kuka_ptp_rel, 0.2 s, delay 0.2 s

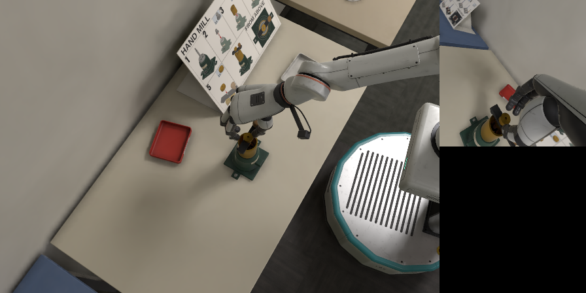R joints -20 13 102 -5 28 -7, 672 248 999, 5 5 -100, 95 32 7, 31, tips 21 39 177, 34 92 178, 9 92 178, -14 58 90, -31 56 80. Torso joints 463. Camera 540 695 2119, 16 -32 -94, -93 -36 -3

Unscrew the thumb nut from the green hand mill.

PTP_REL {A1 -0.57, A2 1.98, A3 -2.79, A4 -1.19, A5 0.91, A6 1.07}
GRIP(16.8)
SET_thumb({thumb_x 0.5, thumb_y 1.2, thumb_z -0.3})
SET_ring({ring_x 0.0, ring_y -0.9, ring_z 1.6})
SET_little({little_x -0.6, little_y -0.1, little_z 1.7})
